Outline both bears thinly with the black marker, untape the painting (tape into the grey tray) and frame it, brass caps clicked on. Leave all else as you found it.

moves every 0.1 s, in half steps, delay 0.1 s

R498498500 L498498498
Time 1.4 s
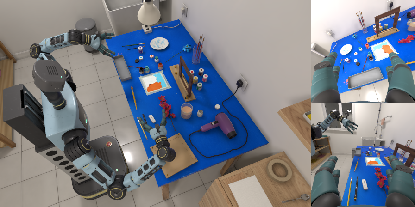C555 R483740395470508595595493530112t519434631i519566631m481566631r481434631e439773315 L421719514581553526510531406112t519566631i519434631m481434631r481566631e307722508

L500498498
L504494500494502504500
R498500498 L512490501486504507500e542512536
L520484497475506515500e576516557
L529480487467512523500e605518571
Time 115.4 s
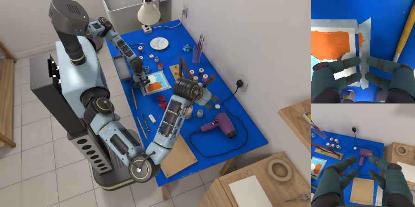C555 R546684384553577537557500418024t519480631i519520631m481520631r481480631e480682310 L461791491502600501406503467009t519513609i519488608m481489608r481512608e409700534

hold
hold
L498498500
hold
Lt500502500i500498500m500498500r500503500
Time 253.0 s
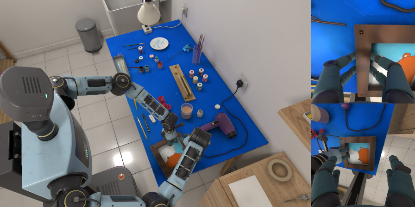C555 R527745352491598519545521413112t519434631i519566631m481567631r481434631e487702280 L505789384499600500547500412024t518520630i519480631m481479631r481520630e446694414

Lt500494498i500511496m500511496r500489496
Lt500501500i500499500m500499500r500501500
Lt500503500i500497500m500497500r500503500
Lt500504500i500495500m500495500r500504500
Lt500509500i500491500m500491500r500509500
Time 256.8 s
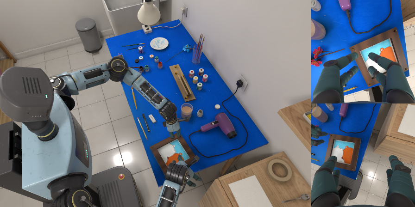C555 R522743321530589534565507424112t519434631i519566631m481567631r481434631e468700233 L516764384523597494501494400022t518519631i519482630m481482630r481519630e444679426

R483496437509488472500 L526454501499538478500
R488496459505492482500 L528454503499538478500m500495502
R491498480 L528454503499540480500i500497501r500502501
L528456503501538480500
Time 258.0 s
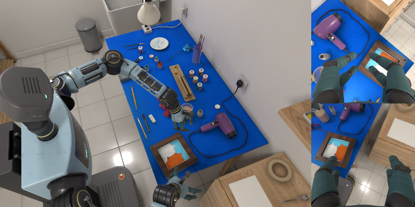C555 R519743311541582540570500429112t519434631i519566631m481566631r481434631e461690222 L527748384541588478453500412027t518521631i519478631m481479631r481521631e440675431

hold
hold
hold
R496498504
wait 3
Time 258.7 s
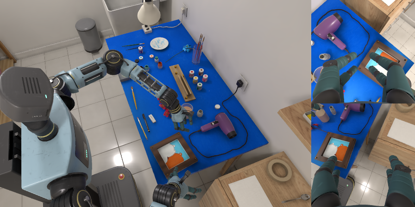C555 R519743312541582540570500429112t519434631i519566631m481567631r481434631e461690222 L527748384541588478453500412027t518521631i519478631m481479631r481521631e440675432

hold
B501502500
B502507500
B505514500
B508522500
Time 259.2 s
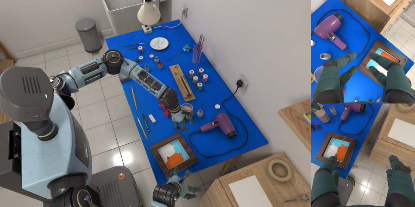C555 R519743314541582540570500429112t519434631i519566631m481567631r481434631e461690225 L527748386541589479453501412027t518521631i519478631m481479631r481521631e440675434

B511529501
B513536501
B516543501
B518549501
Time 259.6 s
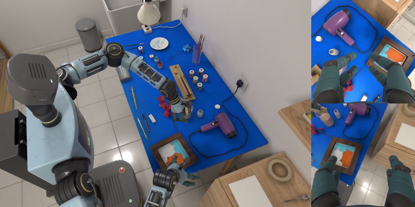C555 R519743330541582540570500429112t519434631i519566631m481566631r481434631e462690241 L527748402541588478453500412027t518521631i519478631m481479631r481521631e440675450

B520554501
B522558501
B523563501
B524566501
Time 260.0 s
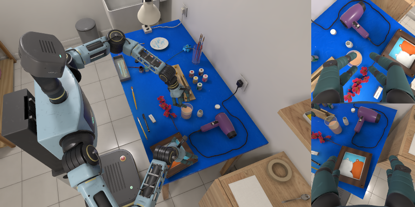C555 R520743356541582540570500429112t519434631i519566631m481567631r481434631e462690266 L527748428541588479453500412027t518521631i519478631m481479631r481521631e440675475

B525568501
B526569501
B526570502
B525570502
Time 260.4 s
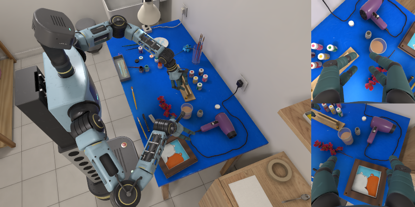C555 R520743387541582540571500429112t519434631i519566631m481567631r481434631e463690297 L527748459542588479454500411027t518521631i519478631m481479631r481521631e440675506

B525569501
B525567501
B524564501
B522560501
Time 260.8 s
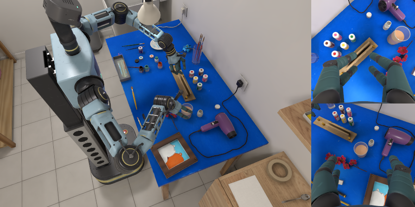C555 R520742418540582540571500429112t519434631i519566631m481566631r481434631e463690327 L527748490542588479454500411027t518521631i519478631m481479631r481521631e440675536

B520556501
B519551501
B517545501
B514539501
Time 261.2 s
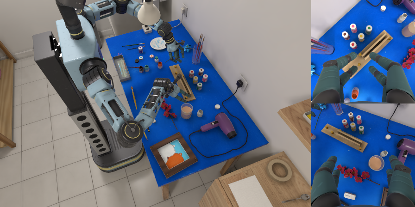C555 R520742441540582540571500430112t519434631i519566631m481567631r481434631e463690350 L526748513542588479454500411027t518521631i519478631m481479631r481521631e439675559

B512532501
B509525500
B507517500
B503510500
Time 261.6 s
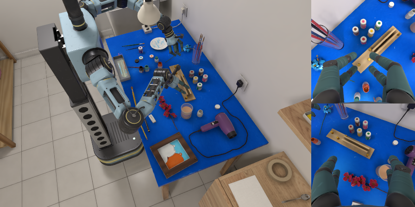C555 R520742453540582540571500430112t519434631i519566631m481566631r481434631e463690362 L526748526542588479454500411027t518521631i519478631m481479631r481521631e439675571

hold
hold
hold
hold
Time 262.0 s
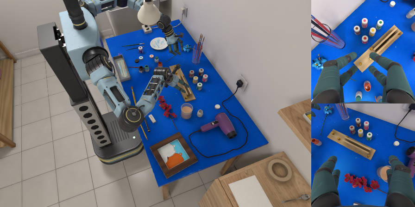C555 R519742453540582541571500430112t519434631i519566631m481567631r481434631e463690363 L526748526542588479454500411027t518521631i519478631m481479631r481521631e439675572

hold
hold
hold
hold
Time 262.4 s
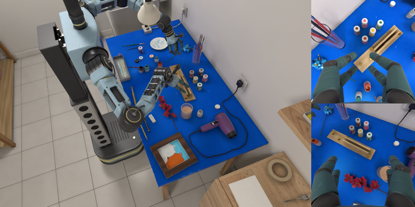C555 R520743454540582540571500430112t519434631i519566631m481566631r481434631e463690363 L526748526542588479454500411027t518521631i519478631m481479631r481521631e439675572

hold
L498534506
L498570510500502500500
L497598514
L497604514
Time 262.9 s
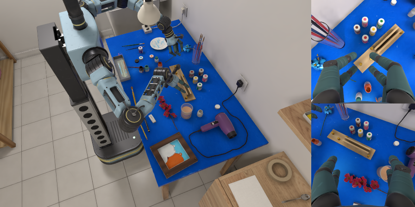C555 R519743453540582540571500430112t519434631i519566631m481567631r481434631e463690363 L526754527541589479454500411027t518521631i519478631m481479631r481521631e439680571

L497596512500502498500
L498586510e507550472
L496572506e505540474
L498560506e505534474
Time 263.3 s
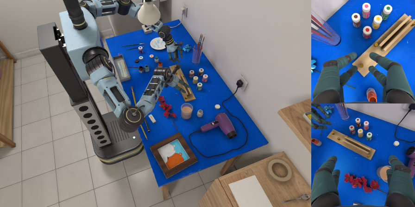C555 R520742454540582540571500430112t519434631i519566631m481566631r481434631e463690363 L527770529541588478453500412027t518521631i519478631m481479631r481521631e440689567

L496538502
L498518502500500500500
hold
hold
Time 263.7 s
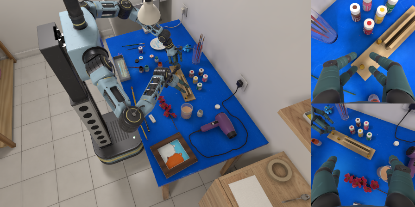C555 R520743453540582540571500430112t519434631i519566631m481567631r481434631e463690363 L526777529541588478453500412027t518521631i519478631m481479631r481521631e440691565

hold
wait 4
L498514504
L498528506
L498542506
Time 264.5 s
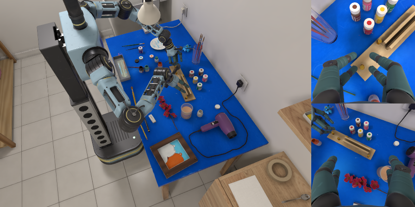C555 R520743453540582541571500430112t519434631i519566631m481567631r481434631e463690363 L527778529541588478452500412027t518521631i519478631m481479631r481521631e440693564

L496544504
L496538502
L496530502
L496518502
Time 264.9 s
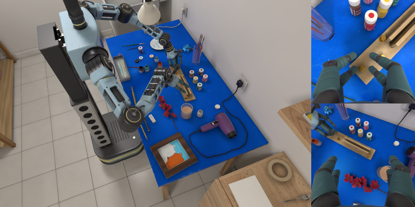C555 R520743453540582540571500430112t519434631i519566631m481567631r481434631e463690363 L527785530541588478452500412027t518521631i519478631m481479631r481521631e440698560

hold
hold
Lt500495500i500504500m500505500r500496500
hold
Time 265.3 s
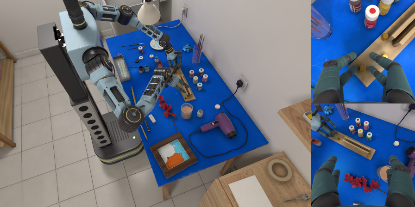C555 R520743453540582541571500430112t519434631i519566631m481566631r481434631e463690363 L527786530541588478452500412027t518521631i519478631m481479631r481521631e440698560

Lt500495500i500504500m500505500r500496500
Lt500495500i500504500m500505500r500496500
Lt500495500i500504500m500505500r500496500
Lt500495500i500504500m500505500r500496500
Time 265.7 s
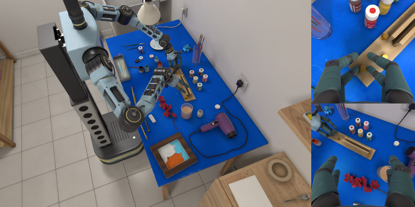C555 R520743453540582541571500430112t519434631i519566631m481567631r481434631e463690363 L527786530541588478453500412016t518515631i519483631m481485631r481516631e440698560

Lt500495500i500504500m500505500r500496500
Lt500495500i500504500m500500499r500501500
Lt500495500i500504500m500500499r500501500
Lt500495500i500504500
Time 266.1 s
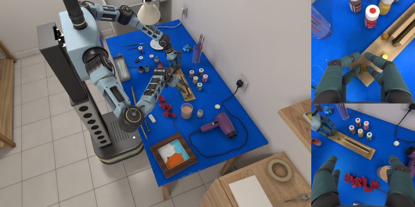C555 R520743453540582541571500430112t519434631i519566631m481566631r481434631e463690363 L526786530541588478453500412005t518509631i519488631m481486631r481516631e440698560

Li500504500
Li500504500
Li500500501r500499500
Lt500496498i500504498m500505498r500494498
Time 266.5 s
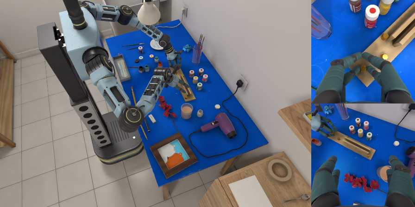C555 R520743453540582541571500430112t519434631i519566631m481567631r481434631e463690363 L527786530541588478453500412000t518505631i519491631m481486631r481517631e440698560

Lt500493497i500509496m500510497r500489496
Lt500492496i500512494m500513495r500486495
Lt500498499i500503498m500504499r500496499
hold
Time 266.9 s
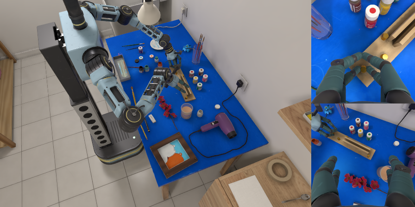C555 R520743453540582541571500430112t519434631i519566631m481566631r481434631e463690363 L527787530541588478453500412000t518504630i519492631m481487631r481515631e440698560

hold
hold
R503508518500498500500t500506500i500494500m500494500r500506500 L496482502500498498500
R508516536498496502500t500512500i500488500m500488500r500512500 L490464506498494498500
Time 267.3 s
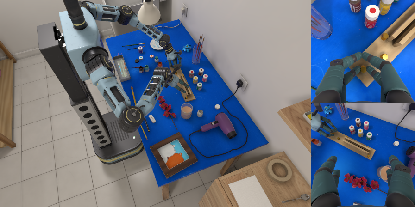C555 R520743454540582541571500430112t519435631i519565632m481565632r481435631e463691363 L526786530541588478453500412000t518504631i519491630m481487631r481515631e440698560

R514522551498492502500t500512500r500512500 L477448515498490496500
R513524557496492502500t500512500i500490499m500490499r500511500 L461444526498486496500e477442569
R513524559498492502500t500512500i500490499m500490499r500511500 L440446541498482496500
R511524557498492500500t500512500i500489500m500489500r500511500 L422450551498480496500t500499499
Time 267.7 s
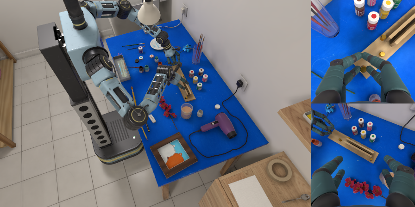C555 R523747462537583541574500433085t519451631i519552631m481552631r481449631e468700371 L522778533545587481459501409000t518504631i519491630m481487631r481515631e437690570

R513524557498492500500t500512500i500488500m500489500r500511500 L407454560496480496500
R513524557498492500500t500512500i500488500m500488500r500511500 L403456564496480494500
R513526557496492502500t500512500i500488500m500489500r500511500 L401456566496478494500
R514524555498492502500t500512500i500488500m500489500r500511500 L403456564498478494500
